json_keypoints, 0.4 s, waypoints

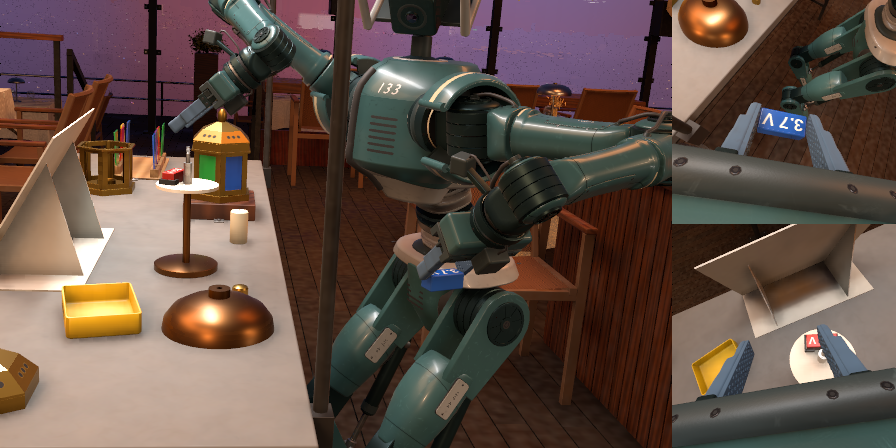R 443 -100 287, 66 -36 -66, -48 -88 -1, 72. L 232 455 172, 2 -75 -66, -100 -3 1, 51. Base. Camera 816 1340 485, -42 -88 -24, -91 41 6
{"right": {"points": [364.2, -57.2, 367.1, 465.2, -59.9, 287.6, 420.8, -140.3, 287.0]}, "left": {"points": [229.7, 544.9, 252.1, 196.3, 454.2, 172.7, 267.0, 456.2, 172.1]}, "base": [0.0, 0.0, 0.000]}

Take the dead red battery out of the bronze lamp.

{"right": {"points": [370.2, -100.9, 332.6, 469.4, -121.2, 253.5, 411.9, -192.8, 253.1]}, "left": {"points": [229.7, 544.8, 251.9, 201.2, 454.3, 172.5, 261.9, 456.0, 172.0]}, "base": [0.0, 0.2, 0.000]}
